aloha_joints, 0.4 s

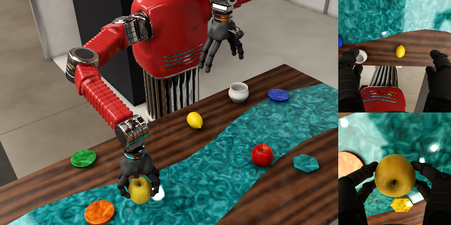R joints 109 55 -118 63 105 -78 -55, 601 -517 83, 0 0 -100, 50 87 0, 56, tips 19 -36 146, 18 37 146, -18 37 146, -18 -37 146. L joints 125 2 -89 77 -63 97 -13, 464 -85 333, 0 0 -100, 0 -100 0, 126, tips 18 74 147, 18 -74 147, -18 -74 147, -18 74 147. Torso joints 336. Camera 1339 -845 955, -69 42 -59, 55 83 -5
[2.186, 0.033, -1.561, 1.348, -1.095, 1.699, -0.223, 1.00, 0.018, 0.074, 0.147, 0.018, -0.074, 0.147, -0.018, -0.074, 0.147, -0.018, 0.074, 0.147, 1.910, 0.955, -2.053, 1.097, 1.828, -1.354, -0.961, 0.45, 0.019, -0.036, 0.146, 0.018, 0.037, 0.146, -0.018, 0.037, 0.146, -0.018, -0.037, 0.146, 0.336]

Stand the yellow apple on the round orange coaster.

[2.183, 0.034, -1.562, 1.350, -1.097, 1.697, -0.223, 1.00, 0.018, 0.074, 0.147, 0.018, -0.074, 0.147, -0.018, -0.074, 0.147, -0.018, 0.074, 0.147, 1.905, 1.046, -2.045, 1.040, 1.814, -1.372, -1.100, 0.33, 0.019, -0.017, 0.142, 0.018, 0.009, 0.139, -0.018, 0.008, 0.139, -0.018, -0.007, 0.138, 0.338]
